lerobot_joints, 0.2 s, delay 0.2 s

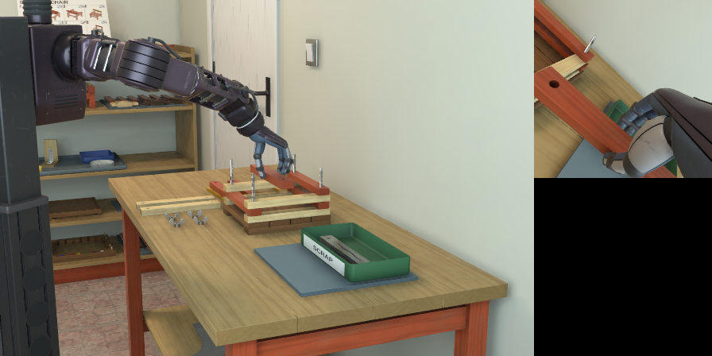R joints 85 119 -106 123 50 -46 55, 277 -499 185, 0 0 -100, 84 -55 0, 26, tips 13 19 105, 17 58 106, 4 58 105, -10 57 102, -23 54 92. Torso joints 716. Base. Camera -1029 -1426 544, 79 57 -23, 58 -81 -1
{"j1.pos": 85.4, "j2.pos": 119.4, "j3.pos": -106.0, "j4.pos": 122.7, "j5.pos": 49.5, "j6.pos": -45.8, "j7.pos": 54.5, "grip.pos": 32, "thumb_x.pos": 13.1, "thumb_y.pos": 19.5, "thumb_z.pos": 104.6, "index_x.pos": 17.2, "index_y.pos": 57.7, "index_z.pos": 105.6, "middle_x.pos": 3.6, "middle_y.pos": 57.8, "middle_z.pos": 104.9, "ring_x.pos": -10.3, "ring_y.pos": 57.2, "ring_z.pos": 102.1, "little_x.pos": -22.6, "little_y.pos": 54.3, "little_z.pos": 92.1, "t1.pos": 715.6, "forward.pos": 0.0, "left.pos": 0.0, "turn_left.pos": 0.0}

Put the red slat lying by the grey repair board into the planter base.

{"j1.pos": 87.1, "j2.pos": 105.2, "j3.pos": -106.6, "j4.pos": 131.8, "j5.pos": 40.7, "j6.pos": -60.3, "j7.pos": 75.1, "grip.pos": 13, "thumb_x.pos": 13.0, "thumb_y.pos": 33.7, "thumb_z.pos": 101.5, "index_x.pos": 17.1, "index_y.pos": 48.6, "index_z.pos": 103.3, "middle_x.pos": 3.7, "middle_y.pos": 54.7, "middle_z.pos": 103.8, "ring_x.pos": -10.4, "ring_y.pos": 54.3, "ring_z.pos": 101.2, "little_x.pos": -22.7, "little_y.pos": 54.2, "little_z.pos": 92.1, "t1.pos": 712.3, "forward.pos": 0.0, "left.pos": 0.0, "turn_left.pos": 0.0}
